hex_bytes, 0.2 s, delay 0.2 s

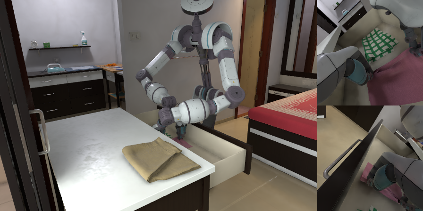R 126 674 1404, -4 100 -2, 52 1 -86, 0, tips 18 53 151, 27 67 153, 6 67 152. L -23 675 1313, -5 100 -3, 52 0 -85, 0, tips 20 -55 151, 27 -67 153, 6 -67 153. Base. Camera 1394, -1 30 95, 100 3 0

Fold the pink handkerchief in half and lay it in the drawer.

800800800800800800FFF800800800800800800800800800800800800800800800FF8800800800800800800800800800800800800
